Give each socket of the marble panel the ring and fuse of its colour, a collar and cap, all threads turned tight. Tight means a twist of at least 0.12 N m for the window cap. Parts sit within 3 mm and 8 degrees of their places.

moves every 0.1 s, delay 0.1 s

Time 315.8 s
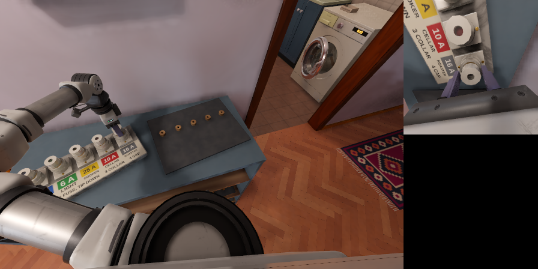C554 R413637357500600501432500574048e414557268

R500500500500462501500
R500500500500485500500
hold
R500500500500500500500
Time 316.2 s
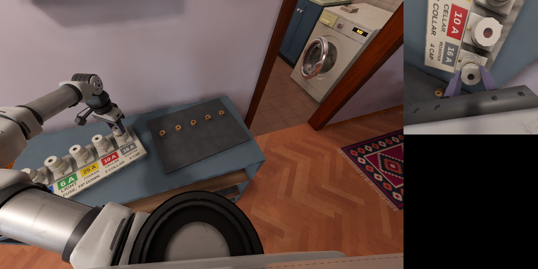C554 R413637357500600500407500536039e414555269

hold
hold
R500500500500500500491
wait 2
R500501500500525500500
R500501500500549500500
R500501500500561500500
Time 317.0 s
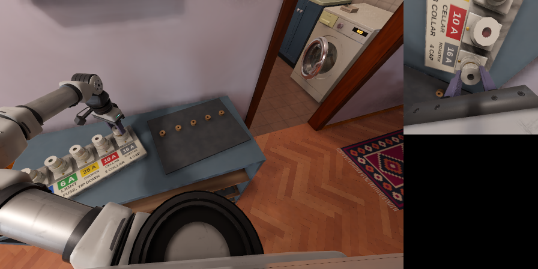C554 R413637357500600500412500547039e414555269

R500501500500562500500
R500501500500563500500
R500501500499563500500
R500501500499562499500
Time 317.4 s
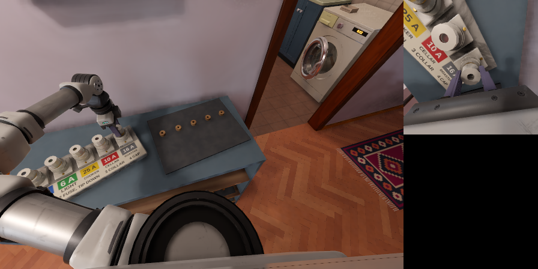C554 R413637357499600501480499598039e413559268

R500501500499562499500
R500501500499562500500
R500501500499562500500
R500501500499563500500
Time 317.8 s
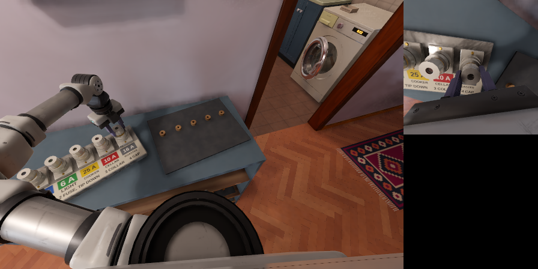C554 R413637357500600501554499584039e412562267

R500501500499563500500
R500501500499562500500
R500501500499562500500
R500501500499562500500
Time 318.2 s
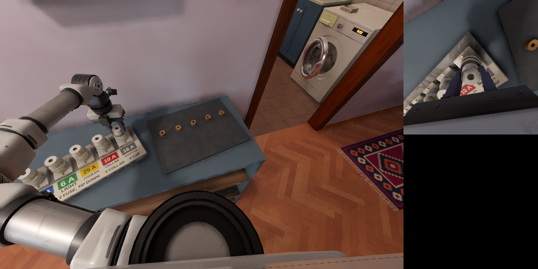C554 R413637357500600501600500501039e412565267

R500501500499563500500
R500502500499563500500
R500502500499562500500
R500502500499562500500
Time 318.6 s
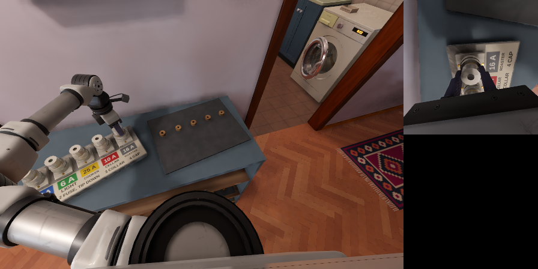C554 R413637357500600501564501423039e411567267

R500502500499562500500
R500502500499563500500
R500502500499563500500
R500502500500562500500
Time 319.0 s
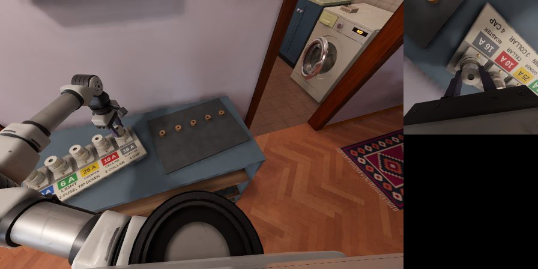C554 R413638357500600501481501402039e411569267

R500502500500562500500
R500502500500562500500
R500502500500559500510
R500502500500538500509
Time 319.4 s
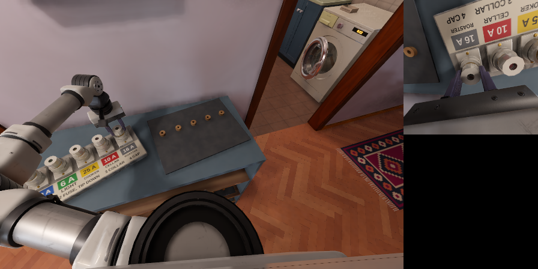C554 R413638357500600501418500443039e411570266

R500502500500515500500
hold
hold
hold
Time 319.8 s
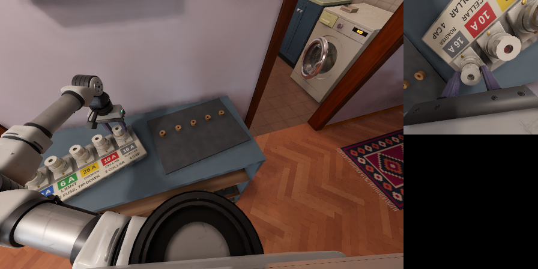C554 R413638357500600501401500485048e411571266

R500499500500496500500
R500499500500477500500
R500500500500456501500e500501501
R500500500500444501500
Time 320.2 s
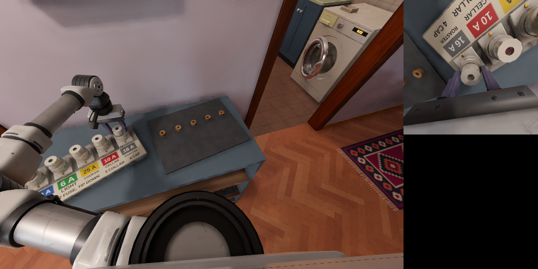C554 R413638357500600501404500472048e411571266

R501500500500441500500
R500500500500440500500
R500500500500441500500
R500500500500441500500
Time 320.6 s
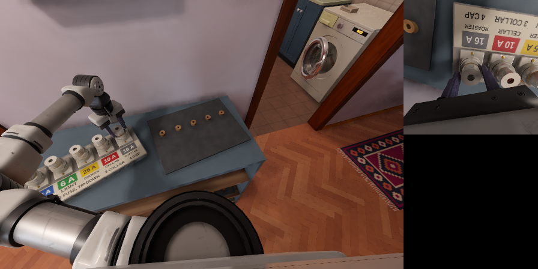C554 R413638357500600500454500411048e411570266

R500500500500441500500
R500500500500441500500
R500500500500441501500
R500500500500441501500
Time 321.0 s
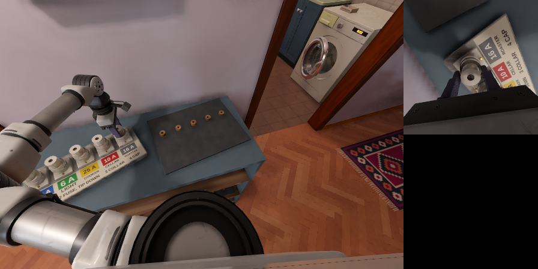C554 R413638357500600500535500406048e411568267

R500500500501441500500
R500500500501441500500
R500500500500441500500
R500500500500441500500e500499500
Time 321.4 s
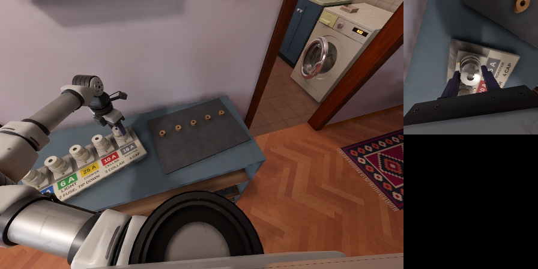C554 R413638357500600501593500464048e412566267

R500500500500441501500
R500500500500441501500
R500500500500441500500
R500500500500441500500
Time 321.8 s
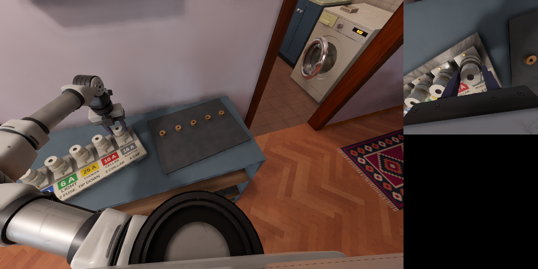C554 R413638357499600500589500545048e412565267

R500500500500445500483
R500500500500464500500
hold
hold
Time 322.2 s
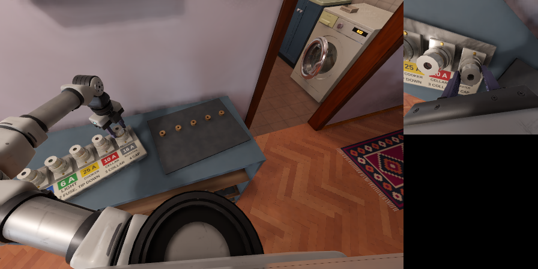C554 R413638357500600500538500593048e412563268

hold
hold
R500500500500500500491
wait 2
R500500500500522500500
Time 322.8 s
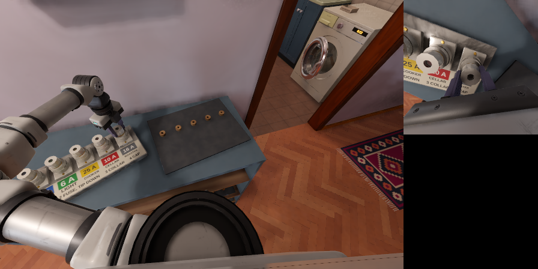C554 R413638357500600500536500593039e412563268

R500500500500543500500
R500500500500554500500
R500500500500554500500
R500500500500555500500
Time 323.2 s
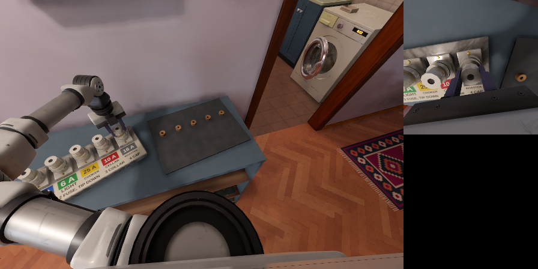C554 R413638357500600500581500558039e412564267

R500500500500555500500
R500500500500555500500
R500500500500555499500
R500500500500555499500
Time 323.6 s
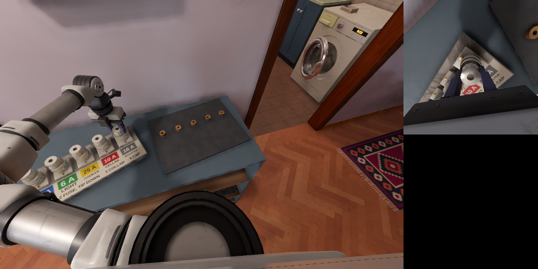C554 R413639357499600501599501485039e412566267

R500500500500555499500
R501500500499555499500
R501500500499555499500
R501500500499555499500
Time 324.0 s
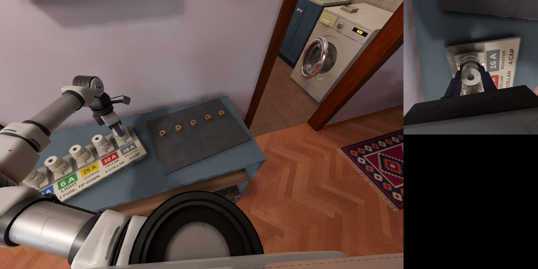C554 R413639357499600501567501426039e411568266

R501500500499554499500
R501500500499552500500
R501500500499549500500
R501500500499542500500
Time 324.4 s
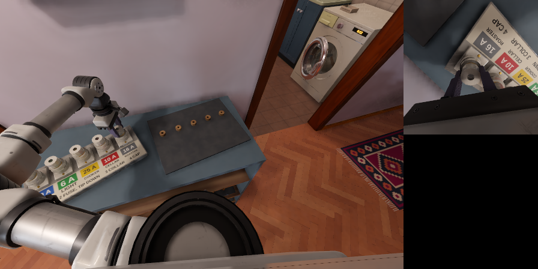C554 R413639357500600501488501401039e411569266

R501500500499534500500
R501500500499525500500
R501500499499519500500
R501500499499513500500
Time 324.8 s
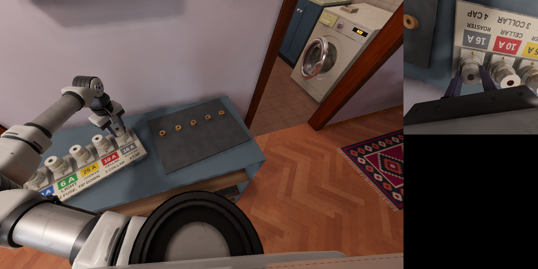C554 R413639357500600501447501415039e411570266

R501500499499509500500
R501500499499505500500
R501500499499503500500
hold
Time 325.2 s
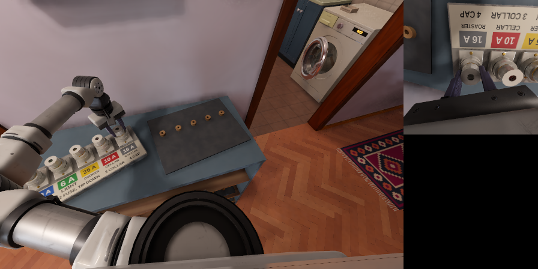C554 R413639357500600501438501422039e411570266

R501500499499501500500
R501500499499501500500
R501500499499501500500
R501500499499501500500
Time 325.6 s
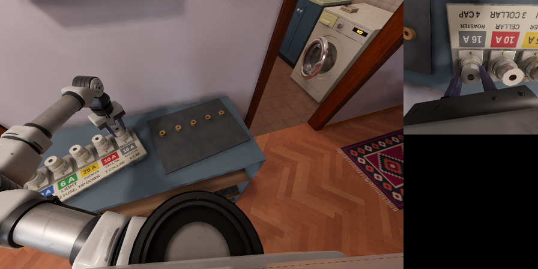C554 R413639357500600501436501423039e411570266

R501500499499501500500
R501500499499501500500
R501500499499501500500
R501500499499502500500
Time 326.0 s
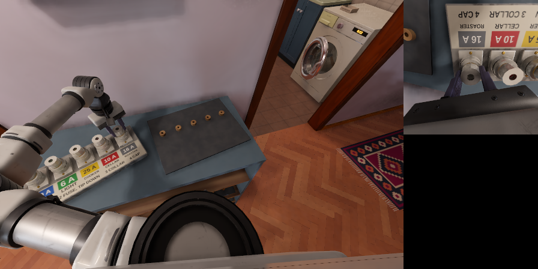C554 R413639357500600501435501424039e411570266

hold
R501500499499502500500
R501500499499503500500
R501500499499504500500
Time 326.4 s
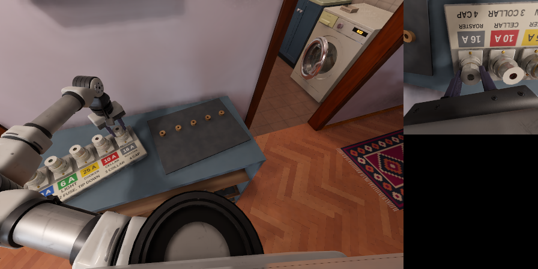C554 R413639357500600501433501425039e411570266

R500500500500500500500
hold
hold
hold
hold
R500500500500500500513
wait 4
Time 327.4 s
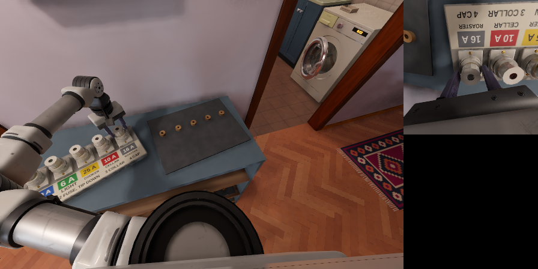C554 R413639357500600501433501426052e411570266

hold
R500493500
R500485500500500500518
R500473498
R501466494
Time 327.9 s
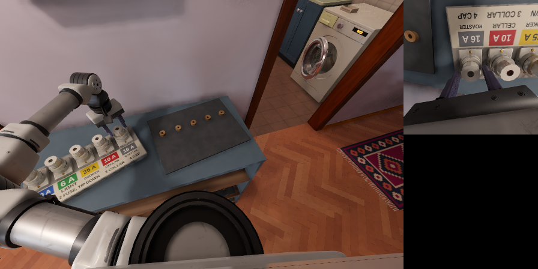C554 R413635357500600501433501426052e411569266

R501464481
R502469468499500500500
R502478458
R503486456
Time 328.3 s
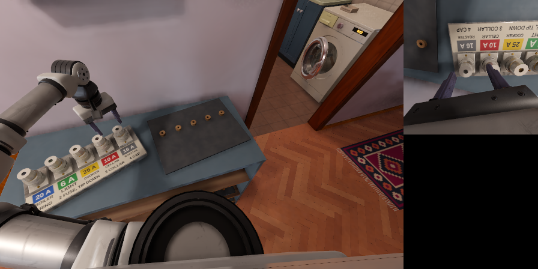C554 R413621348499600501433500426070e411561258

R503492460499500499500
R502495467
R501497476
R501499484
